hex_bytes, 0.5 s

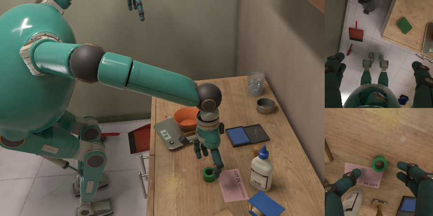R 61 671 621, -1 100 -1, -35 1 94, 70, tips 0 -44 146, 12 43 147, -12 43 146. L -147 395 1205, 0 100 0, 32 0 -95, 126, tips 0 75 145, 12 -74 147, -12 -74 147. Camera 738, -7 59 80, 99 11 0

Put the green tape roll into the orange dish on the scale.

80680D92F8008008008AA80085A8008007A48008007A0800800800800800800800000800800800800800800800800800
